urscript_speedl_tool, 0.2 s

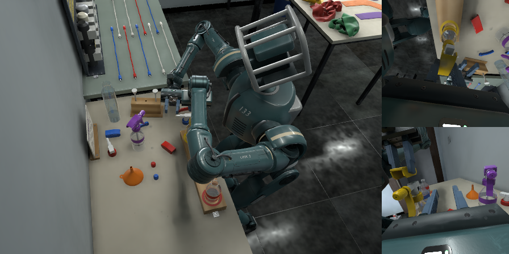R -42 924 839, -2 -10 -99, -100 -5 3, 36. L 55 859 794, 0 94 34, -100 -1 0, 28. Base. Camera 1087, 3 78 63, 100 -4 0

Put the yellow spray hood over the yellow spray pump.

speedl(in_tool([0.000, 0.000, 0.000, 0.00, 0.00, 0.00]), a=5) # right
rq_move(172) # right
speedl(in_tool([0.011, 0.009, 0.019, 0.02, -0.04, -0.01]), a=5) # left
rq_move(252) # left
set_base([0.000, 0.000, 0.00])
